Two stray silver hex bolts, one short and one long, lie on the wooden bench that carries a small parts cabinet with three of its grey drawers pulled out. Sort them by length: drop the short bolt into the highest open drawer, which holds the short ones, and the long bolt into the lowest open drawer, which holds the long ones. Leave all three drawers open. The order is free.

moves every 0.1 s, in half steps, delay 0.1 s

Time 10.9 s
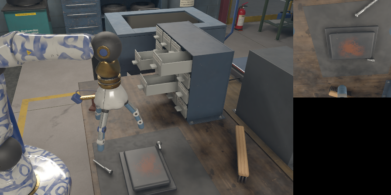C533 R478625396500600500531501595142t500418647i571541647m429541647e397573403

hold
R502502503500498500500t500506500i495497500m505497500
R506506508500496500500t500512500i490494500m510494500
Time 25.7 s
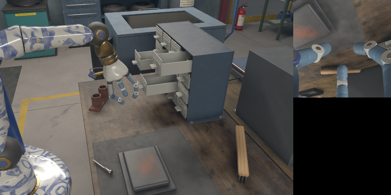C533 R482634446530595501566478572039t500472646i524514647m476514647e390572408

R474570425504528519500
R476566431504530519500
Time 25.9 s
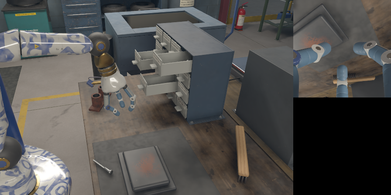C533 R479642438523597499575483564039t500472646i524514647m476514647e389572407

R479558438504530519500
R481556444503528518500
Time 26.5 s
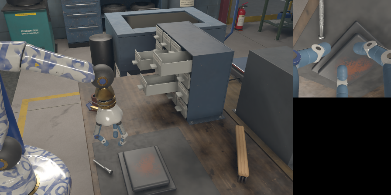C533 R472661418506600499591495540039t500472646i524514647m476514647e392573406

R486548461500512507500
R490532473500510507500
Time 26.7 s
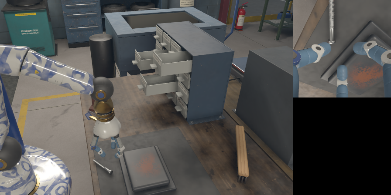C533 R470668413503600500593498535039t500472646i524514647m476514647e394573406

R494518482501506504500
R498508491
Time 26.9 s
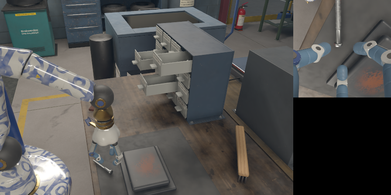C533 R469671410500600500595500532039t500472646i524514647m476514647e395573406

R499502498
hold
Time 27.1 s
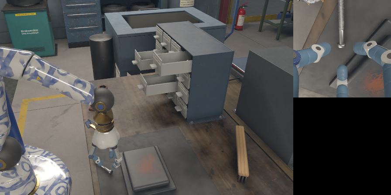C533 R468671409500600500595500532039t500472646i524514647m476514647e395573406

hold
R500506500i499499500m501499500
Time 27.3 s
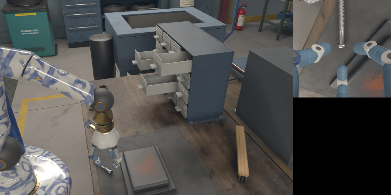C533 R468671410500600500595500532039t500472646i524514647m476514647e395573406

R500512500t500504499i494497498m505497498
R498524501500502500500t500501500i499499500m501499500
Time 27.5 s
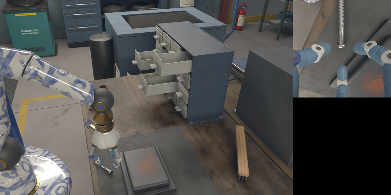C533 R468672410500600500595500532039t500472646i524514647m476514647e395573406

R496534501
R497536500
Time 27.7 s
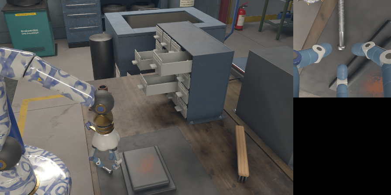C533 R468675410500600500595500531034t500474646i521512646m479512646e397573406

R500534500
R500528500
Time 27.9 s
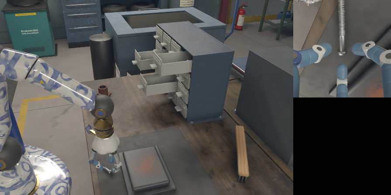C533 R468679410500600500595500531036t500474646i522513647m478513647e399573406

R500520500
R500514500
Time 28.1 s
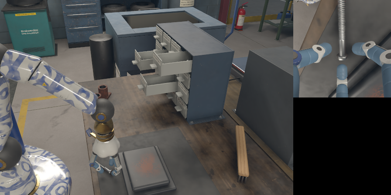C533 R468682410500600500595500531036t500474646i523513647m478513647e400574406

R500512500
hold
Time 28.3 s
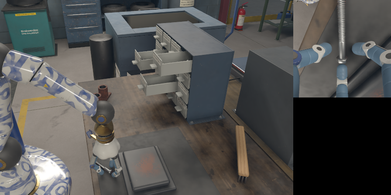C533 R468683410500600500595500531036t500474646i523513647m478513647e401574406

hold
Rt500502500i497499500m502499500
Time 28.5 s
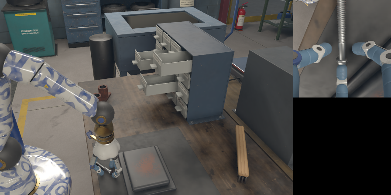C533 R468683410500600500595500531036t500474646i523513647m478513646e401574406

Rt500504500i495498500m504498500
hold
Rt500504500i496498500m504498500
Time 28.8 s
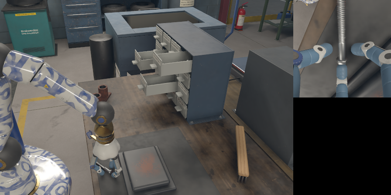C533 R468683410500600500595500531030t500477646i519511647m480511646e401574406

Rt500504500i496497500m504498500
R500504500t500504500i496497500m504498500
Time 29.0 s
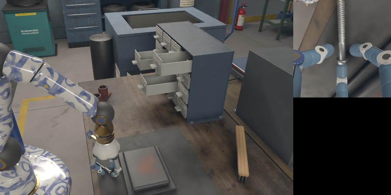C533 R468683410500600500595500531026t500478646i518510647m482510646e401574406

Rt500504500i496497500m504498500
Rt500504500i496498500m504498500
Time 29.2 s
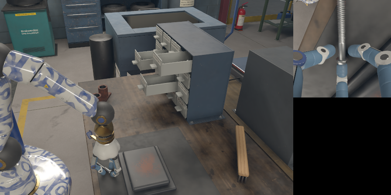C533 R468683410500600500595500531021t500481646i515509646m484509646e401574406

Rt500504500i496498500m504498500
Rt500504500i496498500m504498500
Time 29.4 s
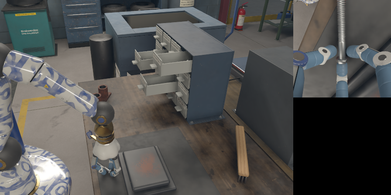C533 R468683410500600500595500531016t500483646i513508646m486508646e401574406

Rt500504500i496498500m504498500
Rt500504500i496498500m504498500
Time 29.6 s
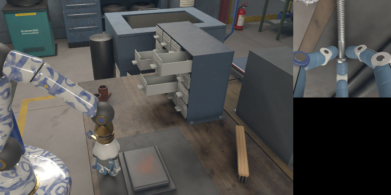C533 R468683410500600500595500531013t500485646i512507647m487507646e401574406

Rt500502499i496498498m504498498
Rt500508496i489494493m511494493
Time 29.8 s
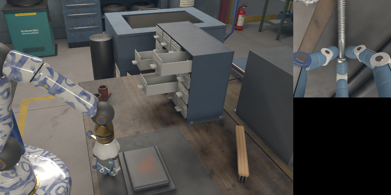C533 R468683410500600500595500531012t500486647i512507647m488507647e401574406

Rt500513492i482490487m518490488
Rt500515492i481489487m519490488
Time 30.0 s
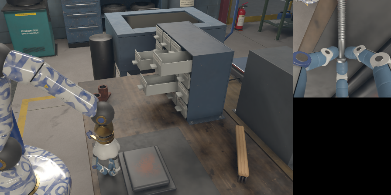C533 R468683410500600500595500531009t500487646i510506646m489506646e401574406

hold
Rt500513493
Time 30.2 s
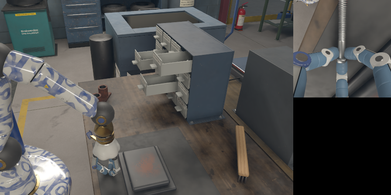C533 R468684410500600500595500531008t500487645i510506645m489506645e401574406

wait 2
R500494500
R500482500
R501464504t500511495i485491491m515492491
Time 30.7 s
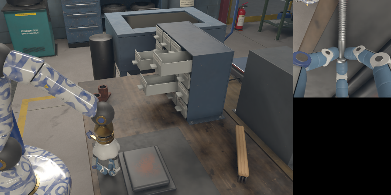C533 R468683410500600500595500531008t500487645i510506645m489506645e400574406

R500452510t500508496i488493493m512494493
R503444528500498497500t500509495i487492492m513493492
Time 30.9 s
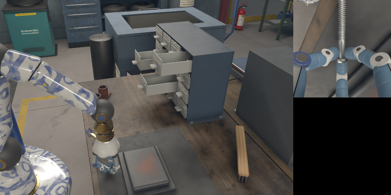C533 R468678410500600500595500531009t500487646i510506646m489506645e397573406

R506442548500496493500t500511494i485491490m515492491
R508444571499492488500t500513493i483490489m517491490
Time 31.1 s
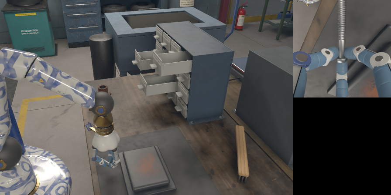C533 R468672414502600500595498532009t500486646i510505646m489506645e394573406

R510446587498490484500t500514493i482490488m517491489
R513446595500490483500
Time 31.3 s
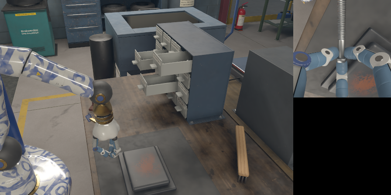C533 R470667422507600499593494535008t500487645i510505646m490505645e391572407

R512448596501492482500
R512448596501492482500
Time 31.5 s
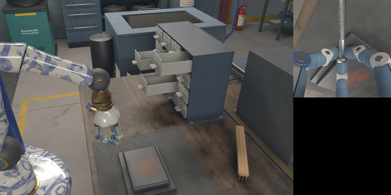C533 R471661432514599499592488538008t500487645i510505646m490506645e389572407

R510448594500490483500
R512448593500490483500
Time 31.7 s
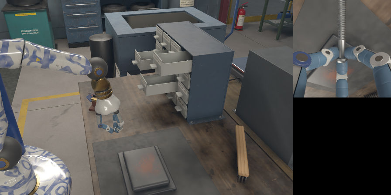C533 R472655443520598500589482541008t500487645i510505646m490506645e389572408

R513448595501490482500
R512448596501490482500
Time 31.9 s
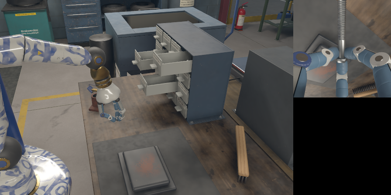C533 R474650453527596500586476544008t500487645i510505646m490506645e391573410

R512448593500490483500
R512448593500490483500
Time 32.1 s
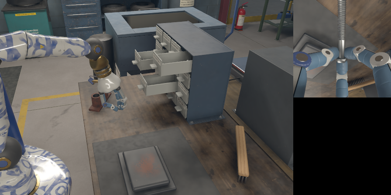C533 R475644463533594501583471548008t500487645i510505646m490506645e393573412

R512450593501490482500
R510450594501490482500
